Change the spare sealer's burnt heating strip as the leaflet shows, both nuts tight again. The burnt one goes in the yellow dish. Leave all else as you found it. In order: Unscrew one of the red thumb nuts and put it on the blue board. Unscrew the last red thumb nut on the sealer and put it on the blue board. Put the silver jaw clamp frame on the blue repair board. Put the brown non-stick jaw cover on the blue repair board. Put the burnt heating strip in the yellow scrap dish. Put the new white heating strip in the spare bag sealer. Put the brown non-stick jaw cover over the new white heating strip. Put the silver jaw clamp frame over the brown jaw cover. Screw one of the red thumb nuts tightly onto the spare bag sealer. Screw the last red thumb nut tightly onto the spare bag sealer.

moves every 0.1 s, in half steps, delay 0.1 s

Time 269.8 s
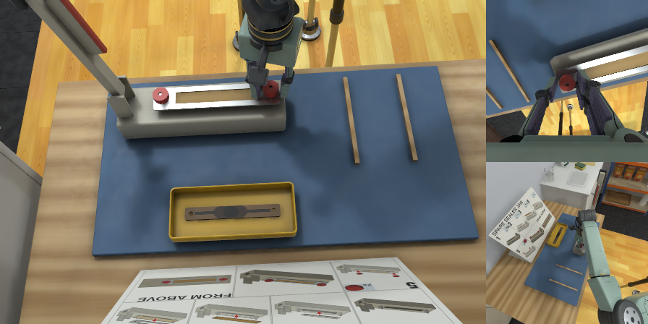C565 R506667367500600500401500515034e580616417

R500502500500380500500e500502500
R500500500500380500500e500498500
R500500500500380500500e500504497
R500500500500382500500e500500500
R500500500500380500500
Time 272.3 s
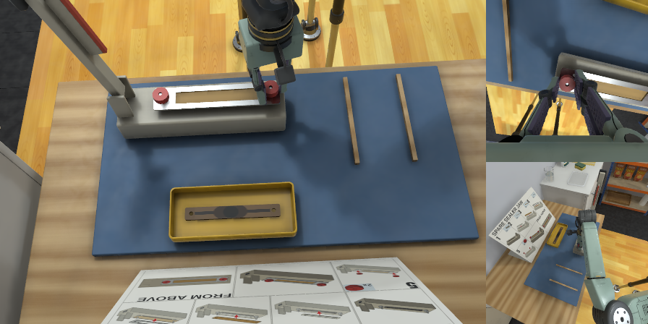C565 R506667367500600500401500485026e581624414

R500500500502622499500
R500500500500622500500e498496501
R500500500500622500500
R500500500500620500500e500498500
R501500502500618500500e501496502
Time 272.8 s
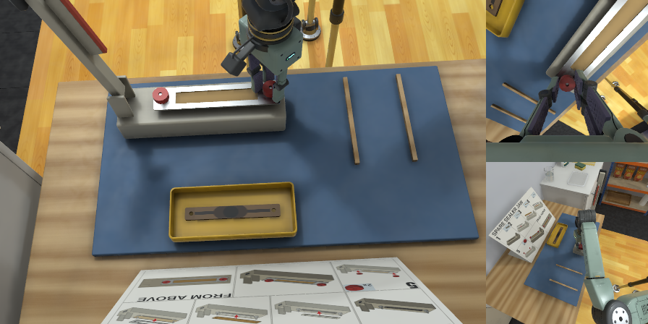C565 R506667367499600500443500582026e581625413

R501500502499622498500
R501500502499622498500e498496501
R500500500502622499500e498494501
R500500500502620499500e500500500
R502500499500620500500e500498500
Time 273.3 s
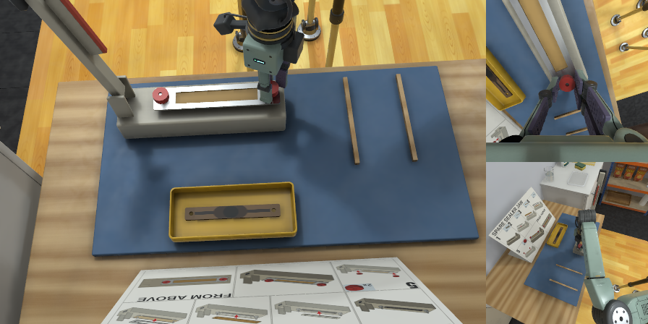C565 R505667367500600500548500588026e581625413

R502500499500620500500
R502500499499622498500e498494501
R502500499499620498500e498494501
R502500499499620498500
R502500499499620498500e500498500
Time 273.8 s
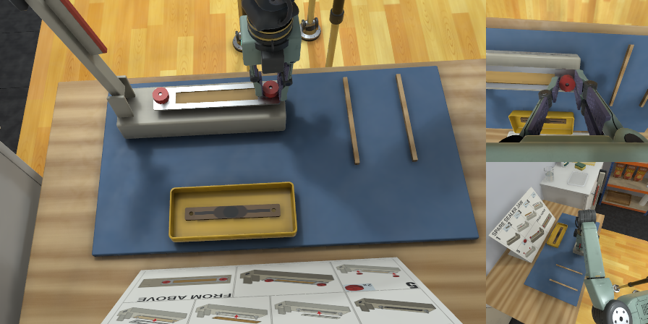C565 R506667367500600500600500496026e581625413

R502500499500592500500e498486504
R502500499500546500500
hold
R500500500499502498500
hold
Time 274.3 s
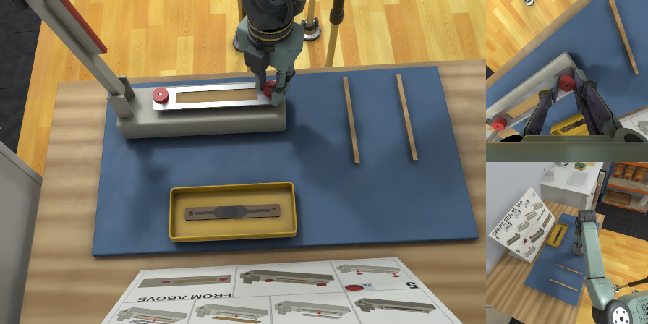C565 R506667367500600500584500445026e581625413

hold
R502500499500500500514
R502500499500500500508
hold
hold
R497500500500472500500
